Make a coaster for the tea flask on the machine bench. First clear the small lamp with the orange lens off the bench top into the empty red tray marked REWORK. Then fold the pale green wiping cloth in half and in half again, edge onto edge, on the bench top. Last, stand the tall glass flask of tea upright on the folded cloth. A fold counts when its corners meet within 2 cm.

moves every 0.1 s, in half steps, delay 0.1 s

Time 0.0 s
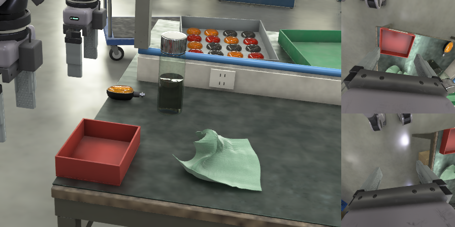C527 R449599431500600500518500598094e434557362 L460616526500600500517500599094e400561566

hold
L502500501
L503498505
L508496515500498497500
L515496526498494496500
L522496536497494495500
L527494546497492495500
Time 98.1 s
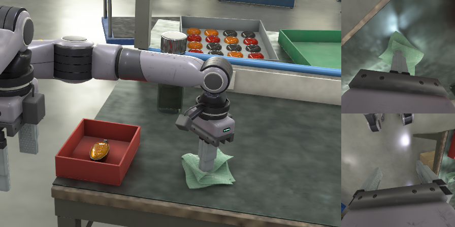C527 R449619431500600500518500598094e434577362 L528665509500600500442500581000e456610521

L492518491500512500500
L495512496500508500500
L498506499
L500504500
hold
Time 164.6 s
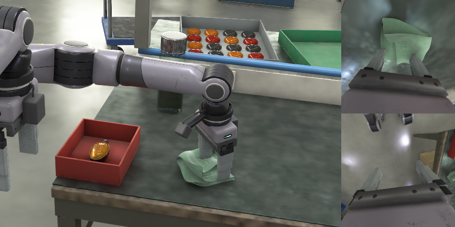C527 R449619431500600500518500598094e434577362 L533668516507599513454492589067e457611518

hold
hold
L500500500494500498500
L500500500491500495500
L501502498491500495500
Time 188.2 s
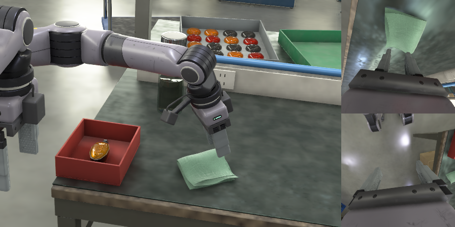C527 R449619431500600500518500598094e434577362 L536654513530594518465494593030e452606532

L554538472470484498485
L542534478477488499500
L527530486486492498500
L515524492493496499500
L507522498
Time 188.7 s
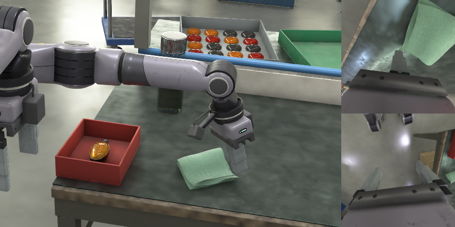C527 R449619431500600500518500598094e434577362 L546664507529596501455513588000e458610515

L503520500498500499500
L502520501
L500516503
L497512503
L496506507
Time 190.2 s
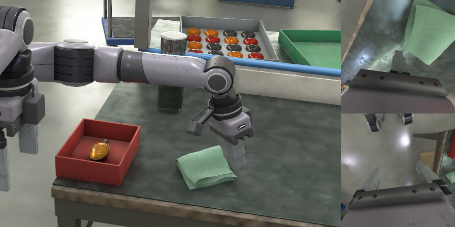C527 R449619431500600500518500598094e434577362 L545660509529596502456512589000e458610517

L454466521527514499500e474480572
L444470524531516500500
L445472522530516502500
L456476518524514502500
L471484513517510501500
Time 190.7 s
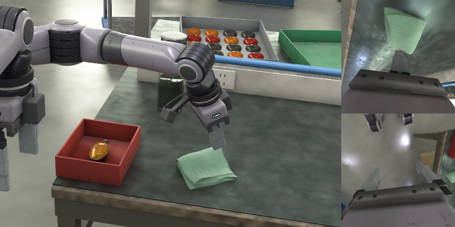C527 R449619431500600500518500598094e434578362 L533652514531593521467490594000e451605533

L486492507
hold
hold
hold
hold
hold
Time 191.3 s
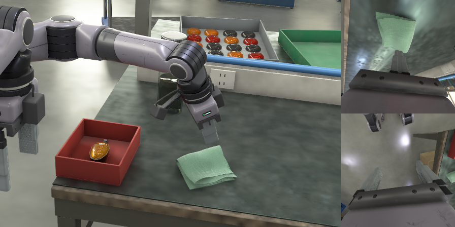C527 R449619431500600500518500598094e434577362 L530650516532591525470485594000e449605537

L494496508501500496510
L485490518503500490521
L470478540505498481500
L458470554507498472538
L449464564510498466500
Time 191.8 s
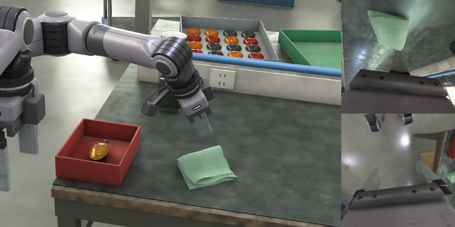C527 R449619430500600500518500598094e434578362 L526647521541587528468485593005e444604543

L447464567510498466535
L447466570508496465500
L447468573509496464515
L447472576509498464500
L449476580510498466507
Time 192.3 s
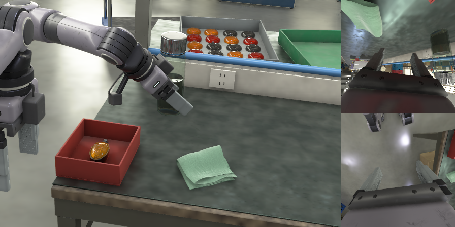C527 R449619431500600500518500598094e434578362 L512638540566567536461489592071e421605562

L450480586510496466500
L450484588509496464508
L452490592509496464500
Re500500500 L453494594511498465506e397498505
L457496589510498466500
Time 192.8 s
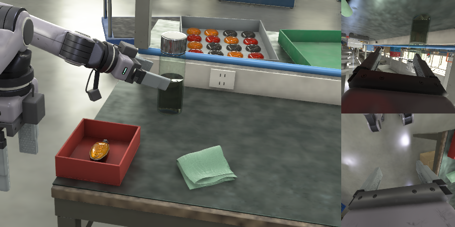C527 R449619431500600500518500598094e434578362 L499634563582539542456495590092e391604571

L459498580507498470500
L470500558507498480500
L482500537505498488500
L492498516502500494500
hold
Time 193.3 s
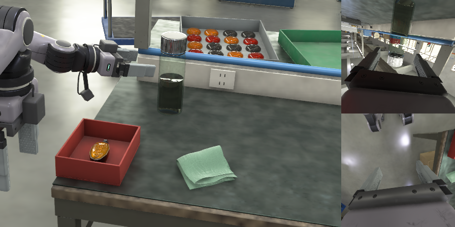C527 R449619431500600500518500598094e434578362 L491633579587520545454500589092e375605570

hold
hold
hold
L513502503
L528504507
L547506516
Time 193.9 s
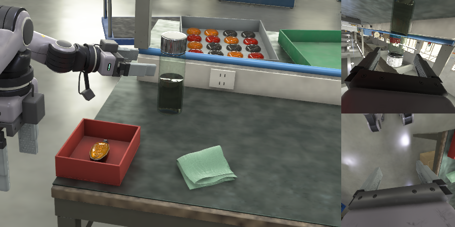C527 R449619431500600500518500598094e434578362 L493633579587519544455500589092e375605570

L560508521
L562506523
L556504523
L552502525
L550502524
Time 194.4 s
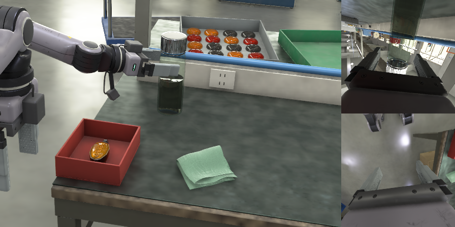C527 R449619431500600500518500598094e434578362 L507635585587519544455500589092e389605571

L542502522
L530500517
L516500508
hold
hold
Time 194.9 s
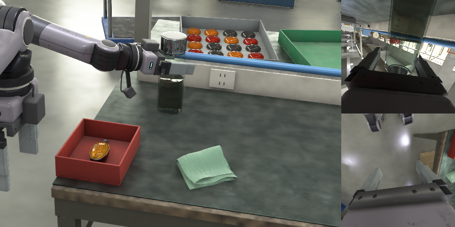C527 R449619431500600500518500598094e434578362 L516635589587520544455500589092e398606570

L497500500501498498460
L499500502501498498460
L500500500500500500460
L501500498497500500460
L500500497498500499490
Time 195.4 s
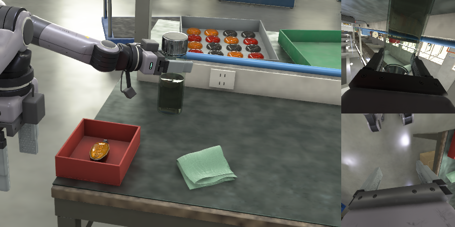C527 R449619431500600500518500598094e434578362 L516635589587519545454500589071e398606570

L501500496500502500490
L503500497500502500490
hold
hold
L500500497498500499500
hold
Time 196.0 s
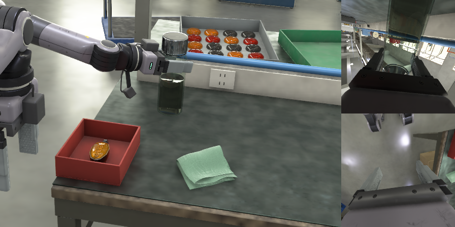C527 R449619431500600500518500598094e434578362 L516635589587519545454499589071e398606570

hold
hold
L503492497
L502482494
L503462490
L503444487500502500500
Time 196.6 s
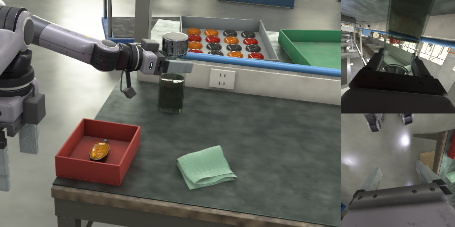C527 R449619431500600500518500598094e434578362 L516635588587519544455500589071e398606570

L506438474500504500500
L512444458500506497500
L518460434500508497500
L525478417501512498500
L528490404500514500500
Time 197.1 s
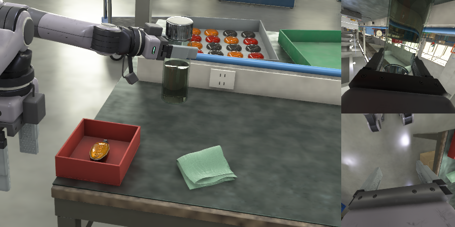C527 R449619431500600500518500598094e434578362 L518622580589519541458500591071e398605570

L529492399500514500500
L529494397500514500500
L529494397500514500500
L528494398500514500500
Re500498500 L528492398500514500500e551492483
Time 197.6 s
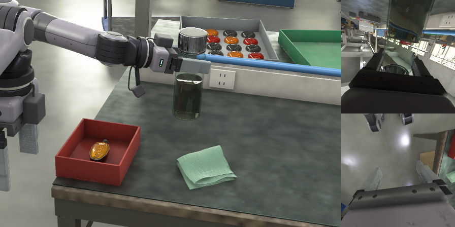C527 R449619431500600500518500598094e434578362 L526621553594519529470500595071e408605567

L528494398500514500500
L529492399501514498500
L527498402500514500500
L525498411500514500500
L518508429500510500500
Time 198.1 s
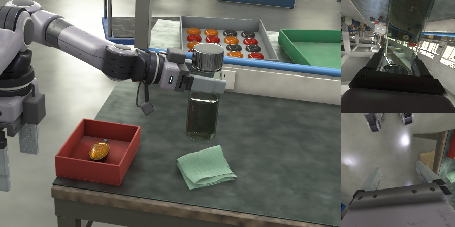C527 R449619431500600500518500598094e434577362 L533620527597519517482500598071e423605561

L512520448500506500500
L506524471
L503516487e511500493
L501508496e504496498
Le501496498
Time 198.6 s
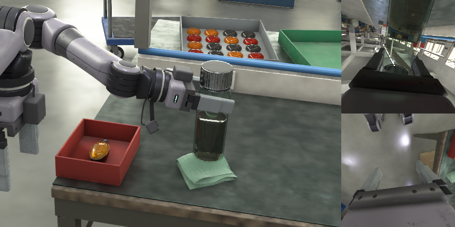C527 R449619431500600500518500598094e434577362 L536625515597519512487500599071e430606557

hold
L497496500
L497498500
L497504500
L497512503
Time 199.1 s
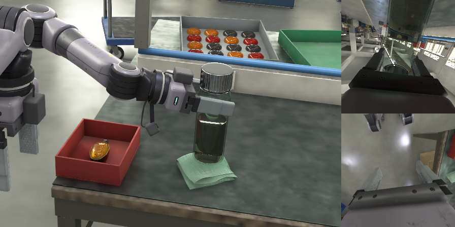C527 R449619431500600500518500598094e434577362 L536626514597520512487500599071e430606557

L497520503
L496524502
L496522502
L496518502
L497508503
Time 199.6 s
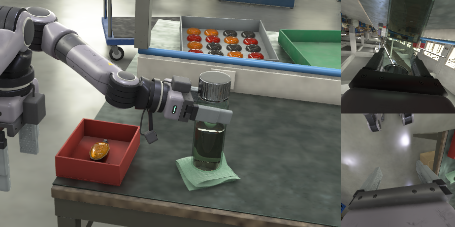C527 R449619431500600500518500598094e434577362 L536631515597519512487500599071e430608557

hold
L498498499
hold
hold
hold
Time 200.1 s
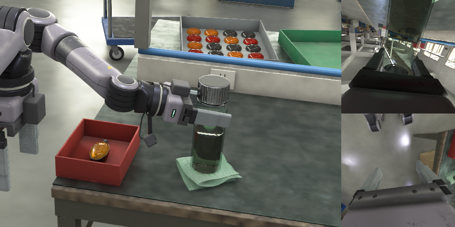C527 R449619431500600500518500598094e434577362 L535633515597519512487500599071e430608557

L496496502
L492498504
L491498505
L491498505
L489496504
L489496504
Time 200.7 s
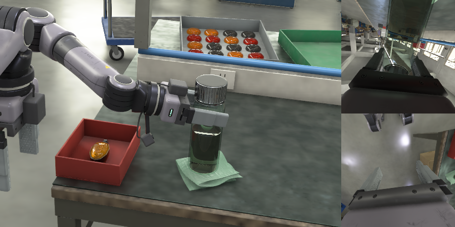C527 R449619431500600500518500598094e434577362 L534633516597520512487500599071e428608558

hold
hold
hold
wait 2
L500490500
L500482500
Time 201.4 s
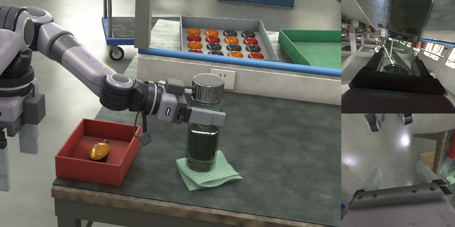C527 R449619431500600500518500598094e434577362 L533633517597520512487500599071e427608559

L499470502
L497464500
L499458504
L498460509
L497468510
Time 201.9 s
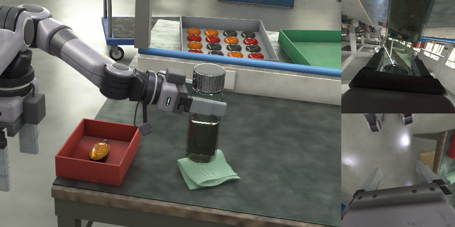C527 R449619431500600500518500598094e434577362 L532626517597520512487500599071e426606559

L496476507
hold
hold
hold
L498498509
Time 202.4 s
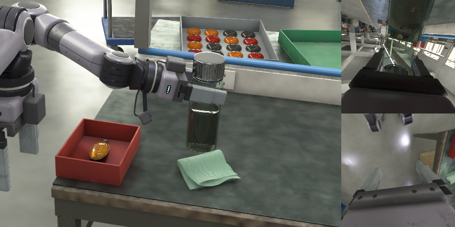C527 R449619431500600500518500598094e434577362 L532622519597519512487500599071e425605560

L497498519500498500500
L497498541501494498500
L495500559501490498500
L493502580500488500500
L491502592500486500500
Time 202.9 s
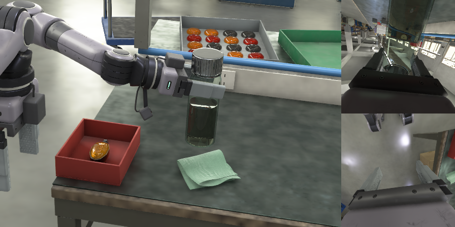C527 R449619431500600500518500598094e434577362 L532622529597519517482500598071e421606562

L491502602500484500500
L491502604500482500500
L491502604500482500500
L491504599500484500500
L491506589500486500500
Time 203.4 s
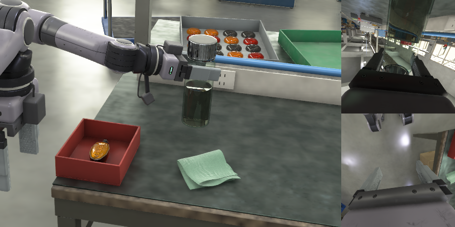C527 R449619431500600500518500598094e434577362 L530624556593519531468500595071e413606566

L492512572500488500500
L496520549
L497532529500496500500
L498534512
L497530503
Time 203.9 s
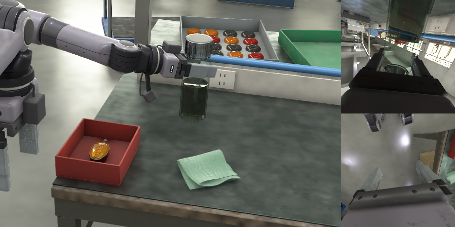C527 R449619431500600500518500598094e434577362 L529630570590519538461500592071e410606567

L498522499
L498516499
hold
L500500500500500500522
L499500502
hold
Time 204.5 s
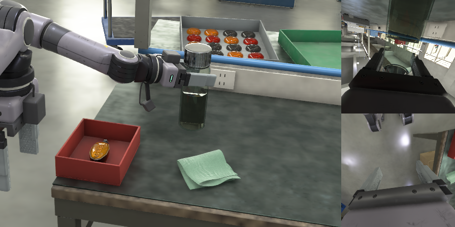C527 R449619431500600500518500598094e434577362 L529635570590519538461501592071e411607566

hold
hold
L498502499
hold
hold
